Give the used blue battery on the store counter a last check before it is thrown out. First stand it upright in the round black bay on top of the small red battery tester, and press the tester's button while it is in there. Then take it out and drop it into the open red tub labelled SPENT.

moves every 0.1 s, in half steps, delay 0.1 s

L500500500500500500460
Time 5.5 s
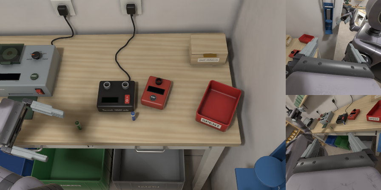C559 R532669275440531573578543546094e584711199 L443648312594528479476510404094e363697311

L506512508500496502460
L514532522498492506460
L521554538496486510500
L529572553496480512500
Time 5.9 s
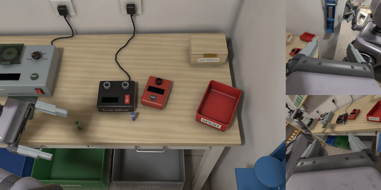C559 R532668275440531573578543546094e584711199 L446654316594531484480508402074e362698308

L533584559496476514460
L535588561496474514476e493506468
L535588561496474516500
L533588561496474516500
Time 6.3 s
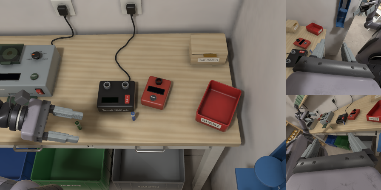C559 R532669275440531573578543546094e584711199 L453672328592540498497503400031e360699301

L533588561496474516500
L533586561496474514500
L533588563496474514500e496468506
L533588561496474514500e500468520
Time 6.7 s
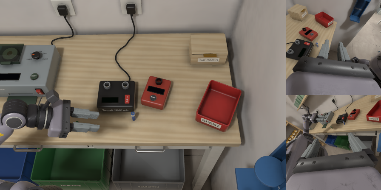C559 R532668275440531573578543546094e584711199 L460690341586550513514500401030e358694299

L533586561496476514500e503464534
L533586559496476514500e511458546
L533586559496474514500e517460556
L533586557496474514500
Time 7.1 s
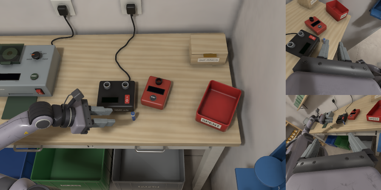C559 R532668275440531573578543546094e584711199 L465706351578558523529499404030e359688305

L529576551496478512500
L523558540498484508500
L515534526498490506500
L506514512
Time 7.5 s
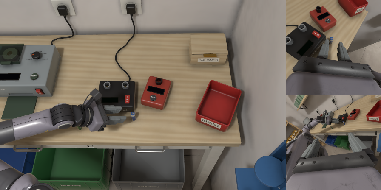C559 R532669275440531573578543546094e584711199 L471720361569565532543500410030e365683319

L502502504500498500500
hold
hold
L502502500500500500494
L514514506
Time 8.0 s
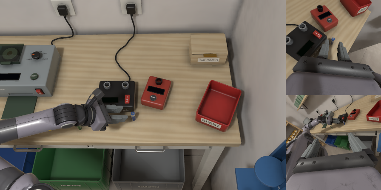C559 R532669275440531573578543546094e584711199 L471721362569565533543500410030e366683320

L528528513
L538540519
L540542521
L534534517
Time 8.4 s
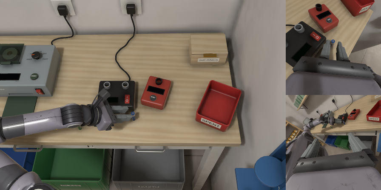C559 R532669275440531573578543546094e584711199 L477727365569565533543500410024e372683328

L524524510
L512512504
hold
hold
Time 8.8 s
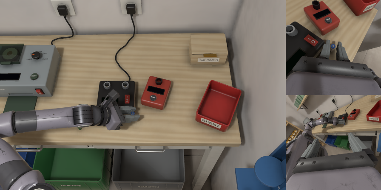C559 R532669275440531573578543546094e584711199 L481731367569565533544500410024e375683332

hold
L500500500500500500476
hold
hold
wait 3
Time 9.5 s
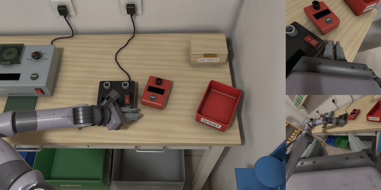C559 R532669275440531573578543546094e584711199 L481731367569565533544500410013e375683332

L500486500
L500462502
L504436510500494500500
L514418522500486500500
